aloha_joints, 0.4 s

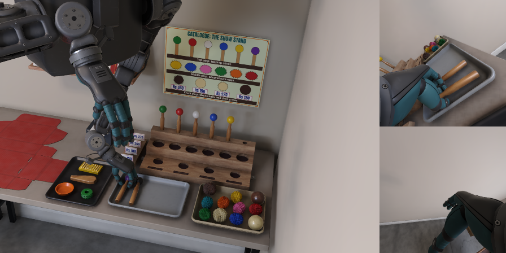R joints 94 68 -76 139 -110 89 -110, 422 -201 668, 0 0 -100, 100 0 0, 96, tips 15 -12 123, 21 106 124, 4 106 125, -13 107 122. L joints -39 9 -48 62 101 67 -40, -46 163 22, 0 12 -99, -80 -59 -7, 18, tips 15 -30 124, 23 -64 125, 6 -64 125, -10 -40 66. Torso joints 660. Base. Camera 1092 -641 1170, -60 60 -53, 68 73 7
[-0.684, 0.161, -0.845, 1.079, 1.765, 1.162, -0.695, 0.19, 0.015, -0.030, 0.124, 0.023, -0.064, 0.125, 0.006, -0.064, 0.125, -0.010, -0.040, 0.066, 1.640, 1.180, -1.320, 2.432, -1.925, 1.546, -1.912, 1.00, 0.015, -0.012, 0.123, 0.021, 0.106, 0.124, 0.004, 0.106, 0.125, -0.013, 0.107, 0.122, 0.660, 0.000, 0.000, 0.000]

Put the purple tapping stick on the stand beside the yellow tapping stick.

[-0.686, 0.163, -0.844, 1.083, 1.766, 1.162, -0.697, 0.15, 0.015, -0.033, 0.125, 0.021, -0.062, 0.125, 0.005, -0.061, 0.125, -0.010, -0.040, 0.066, 1.640, 1.180, -1.320, 2.432, -1.925, 1.546, -1.912, 1.00, 0.015, -0.012, 0.123, 0.021, 0.106, 0.124, 0.004, 0.106, 0.125, -0.013, 0.107, 0.122, 0.660, 0.000, 0.000, 0.000]
